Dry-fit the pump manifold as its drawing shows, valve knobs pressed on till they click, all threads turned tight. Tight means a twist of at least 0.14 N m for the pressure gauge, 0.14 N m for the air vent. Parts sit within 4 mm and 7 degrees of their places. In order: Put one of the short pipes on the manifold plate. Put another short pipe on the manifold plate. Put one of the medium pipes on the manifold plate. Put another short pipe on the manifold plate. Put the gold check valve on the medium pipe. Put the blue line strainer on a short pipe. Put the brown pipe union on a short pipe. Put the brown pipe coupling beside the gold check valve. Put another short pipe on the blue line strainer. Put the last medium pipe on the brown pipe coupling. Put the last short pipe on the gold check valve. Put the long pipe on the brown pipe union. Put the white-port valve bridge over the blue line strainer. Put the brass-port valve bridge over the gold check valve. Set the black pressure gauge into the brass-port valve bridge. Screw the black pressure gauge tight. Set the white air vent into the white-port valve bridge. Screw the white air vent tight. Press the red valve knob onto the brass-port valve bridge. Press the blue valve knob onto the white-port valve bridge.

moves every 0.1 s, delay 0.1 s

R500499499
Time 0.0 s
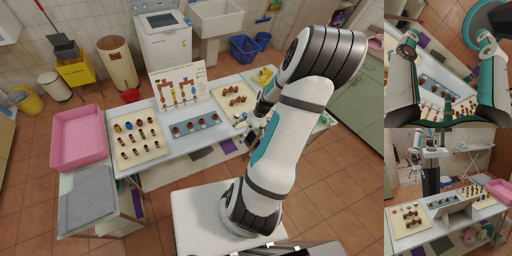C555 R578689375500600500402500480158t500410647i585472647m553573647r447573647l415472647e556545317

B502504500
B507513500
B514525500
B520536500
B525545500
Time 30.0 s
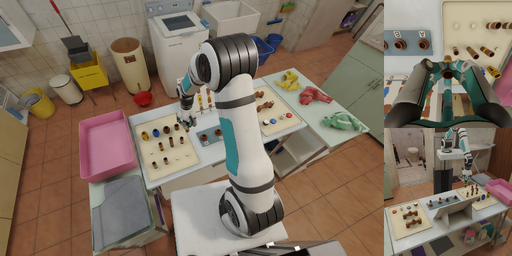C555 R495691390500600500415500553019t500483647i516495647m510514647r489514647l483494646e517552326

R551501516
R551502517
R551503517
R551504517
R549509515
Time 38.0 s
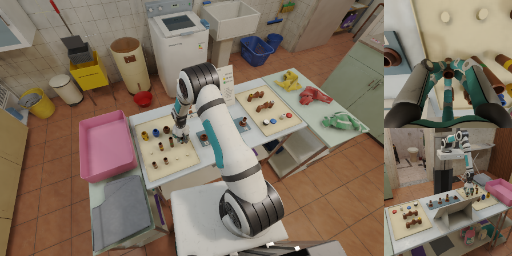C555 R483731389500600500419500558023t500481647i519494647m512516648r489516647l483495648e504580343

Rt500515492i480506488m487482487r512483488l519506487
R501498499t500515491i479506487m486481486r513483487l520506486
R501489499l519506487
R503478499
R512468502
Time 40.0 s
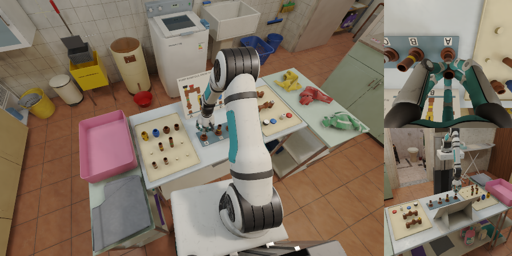C555 R519716397500600500415500553019t500484646i518495646m511515647r490514646l485495646e527568342

R503518500499500501500i479506486m485482486r513485488l518506488
R502518500
R501513500
R501510499
R501510498
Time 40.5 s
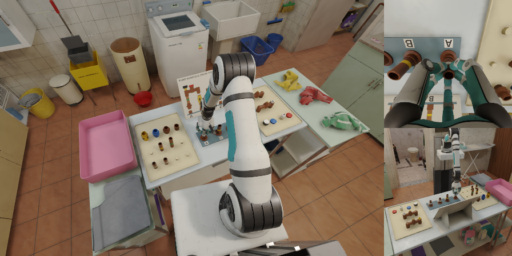C555 R520724397499600499415500553019t500484646i518495646m511515647r490514646l485495646e528573346

R501509499
R501508499
R501505499
hold
hold
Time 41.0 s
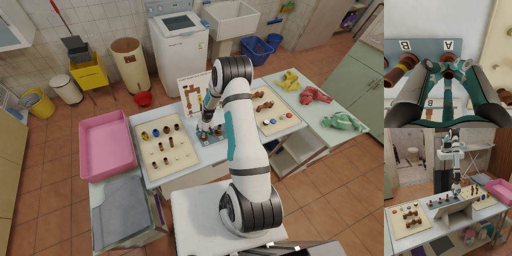C555 R520728397499600499415500553019t500484646i518495646m511515647r490514646l485495646e527577348

Rt500507497i489502495m493491495r508492495l510503495
R501499500t500499500i499500500m500499500r500499500l501500500
R501498500i501500500m500501500r500501500l499500500
hold
R501498499t500500499i500500499m500500499r500500499l500500499
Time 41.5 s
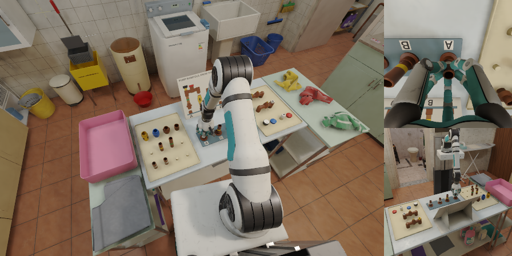C555 R520728397499600499415500553023t500482647i520495647m512517647r489515647l483495647e527577348

R500495499t500499499i500500499m500501499r499501499l499500499
R500486499501500500500t500495499i504498499m503504499r497504499l495498499
R498476499501500499500t500491501i509496500m505507500r494508500l490496500
R486471498t500489501i511496501m506508500r494509501l488496501
R472472499t500489501i510496501m506508501r494509501l489496501
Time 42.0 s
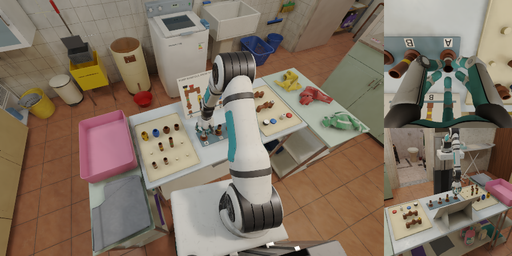C555 R519721397500600500415500553035t500475646i525492646m515522646r485520646l477492646e527572345

R458480499t500493500m504505500
R449487499i502499500r498503500
R445492498
R445493498
R446494498
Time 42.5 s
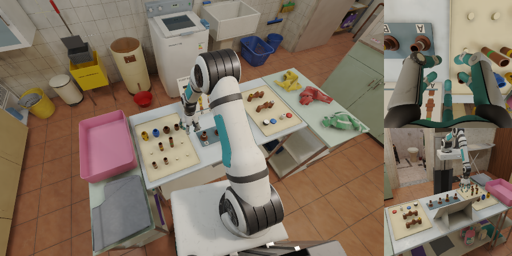C555 R493713397501600500415501553052t500466647i532490647m520528646r480527647l468489647e515568340

R446495498
R445495498
R445495498
R446496498
R446497499
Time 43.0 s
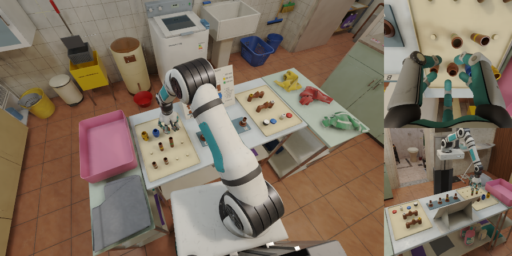C555 R463710396501600500415501553052t500466647i532490647m520528646r480527647l468489647e500573336

R445497499
R446499498
R447502498
R451507498
R460515498
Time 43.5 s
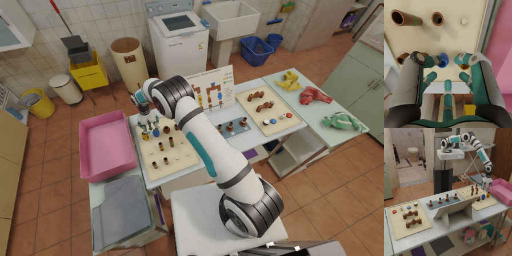C555 R433711396501600500415501553052t500466647i532490647m520528646r480527647l468489647e487585334

R472521498
R486520499
R497514500
R501507500
hold
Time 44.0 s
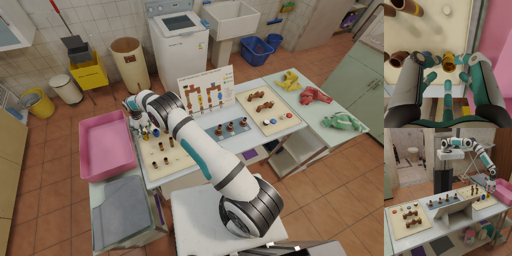C555 R423721396501600500415501553052t500466647i532490647m520528646r480527647l468489647e480600334

hold
hold
R501506499t500503500i497501500m498497500r502497500l503501500
R500513499t500505500i495502500m497496500r503496500l505502500
R500515499t500505500r503496500
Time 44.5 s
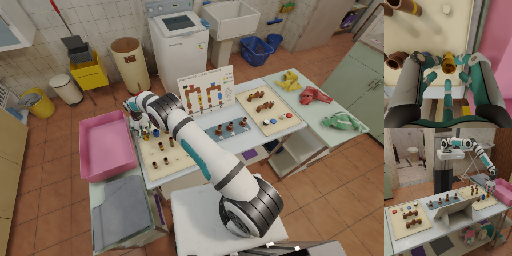C555 R422724396500600500415501553047t500469647i530490647m519526646r482525647l470490647e479603334

R500511499t500505500i495502500m497496500r503496500l505502500
R501505499t500505500i495501500m497496500r503496500l505502500
Rt500505500i495501500m497496500r503496500l505502500
Rt500505500i495501500m497496500r503496500l505502500
Rt500505500i495502500m497496500r503495500l505502500
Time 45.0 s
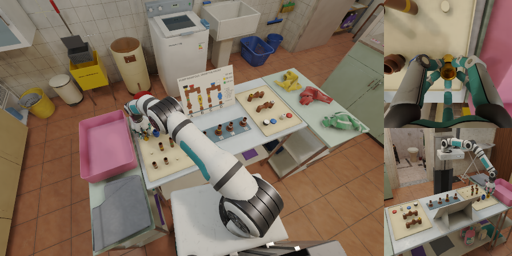C555 R422727396500600500415500553034t500476647i524492647m515521647r485521647l477493647e479605335

Rt500505500i495502500m497496500r500499500l505501500
Rt500501499i498501499m499498499r502497498l502500499
Rt500507496i490503494m494491494r507490494l510503494
Rt500512493i482506489m489484489r513483489l518506489
R502497499t500516491i477507486m486481486r515480486l522507486
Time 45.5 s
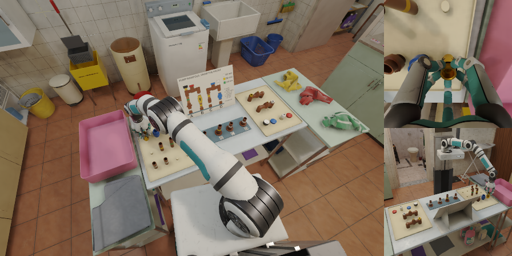C555 R422727396500600500415500553029t500479646i521493647m514519646r486519647l480493646e479605335

R503488499i478507487m486482488
R506476500t500515492r514482487l521507488
R515465501l520507488
R526458502
R537459503
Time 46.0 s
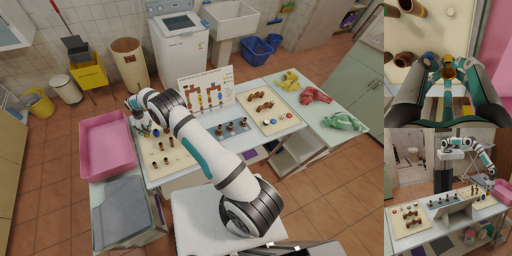C555 R427716396500600500415500553028t500479646i521493646m514518646r487518646l480494646e481597334

R544465503
R550473504
R553477504
R554481504
R555483504
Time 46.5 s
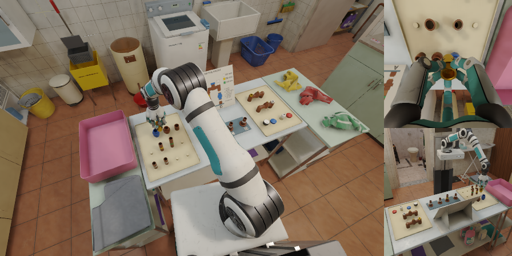C555 R451701399500600500415500553028t500479646i521493646m514518646r487518646l480494646e494574333

R556485504
R556485505
R556486505m485483487r515483487
R556487505
R556488504
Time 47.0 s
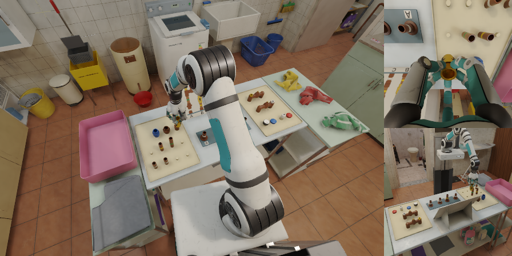C555 R481694401500600500415500553028t500479646i521493646m514518646r487518646l480494646e510562333

R556488504
R556489505
R556490505
R556491504
R556491504
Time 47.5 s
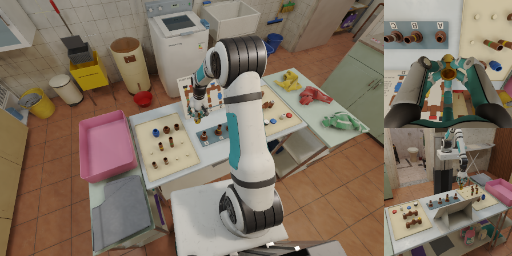C555 R511689404500600500415500553028t500479646i521493646m514518646r487518646l480494646e524556332

R556493504
R555497504i477506487r515483488l520506489
R549503504
R540510503
R528515502
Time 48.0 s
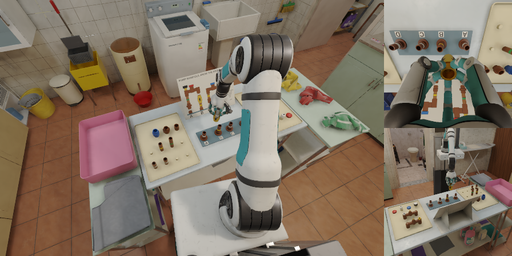C555 R539688407500600500415500553028t500479646i521493646m514518646r487518646l480494646e537555333

R517517501
R508514500
R502510499
R500504499
hold
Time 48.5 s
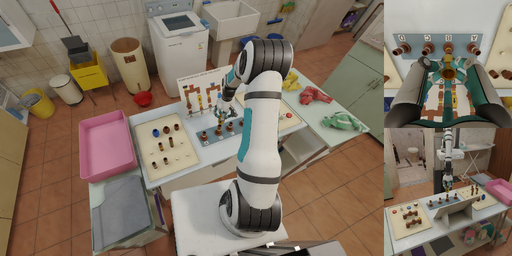C555 R545696407500600499415500553028t500479646i521493646m514518646r487518646l480494646e542560337

R500499499
hold
hold
hold
R500498499
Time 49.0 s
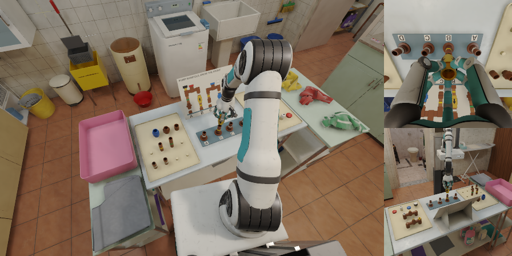C555 R545697407500600500415500553028t500479646i521493646m514518646r487518646l480494646e541560337

hold
hold
R499508499
R499518499
R499519499
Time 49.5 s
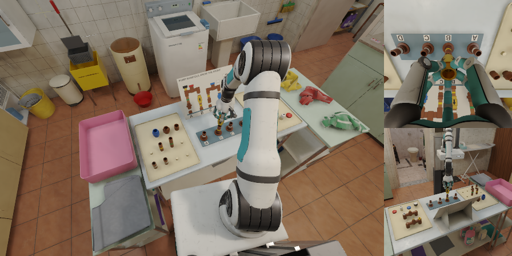C555 R545699407500600500415500553028t500479646i521493646m514518646r487518646l480494646e541561338

R500513499
R501509499
R501509498
R501508499
R500508499
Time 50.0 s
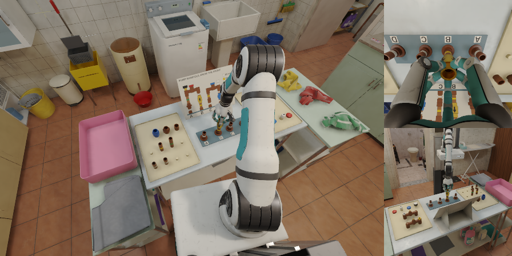C555 R545707407500600500415500553028t500479646i521493646m514518646r487518646l480494646e541566342

R500504499
hold
hold
Rt500511494i482505490m488487491r512488491l515505492
Rt500504498i494502497m496495497r504496497l505502497
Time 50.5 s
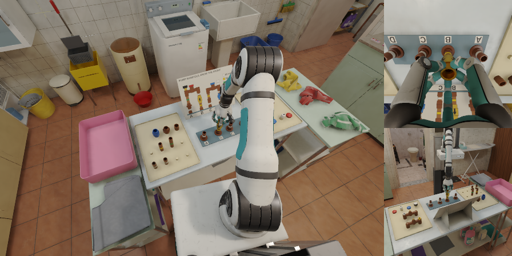C555 R545709407500600500415500553028t500479646i521493646m514518646r487518646l480494646e541567343

R501498499t500499500i501500500m500501500r499500500l499500500
hold
R500497499t500499500m500500499r500500499
R500495499i500500499m500500499r500501500l500500499
R500486499t500497500i502499500m501502500r499502500l498499500
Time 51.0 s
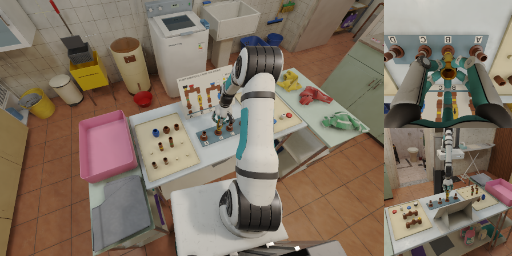C555 R544708407500600500415500553033t500477646i523492647m515520646r485520646l478493646e541566342

R497477499t500493500i507498500m504506500r497506500l492497500
R484474498t500490500i510497500m506508500r495508500l489496500
R469476497i507498500m504506500r496506500l492497500
R457485497
R449495497
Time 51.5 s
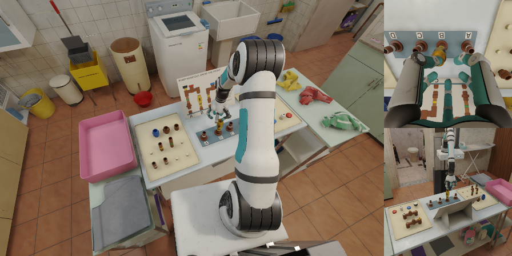C555 R532697407500600500415500553051t500467646i532490647m520527646r481527647l468490646e535560337

R446502496
R446505496
R447506496
R447506496
R447507496
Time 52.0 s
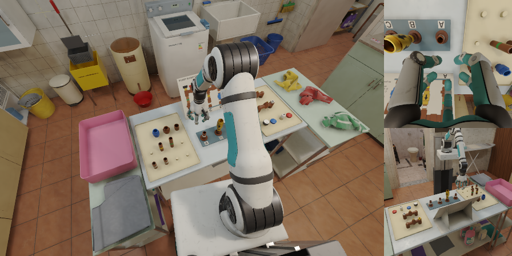C555 R503700405501600500415501553052t500466646i532490647m520528646r480528647l468489646e520563337

R447507496
R447508496
R447508496
R448509496
R448510497
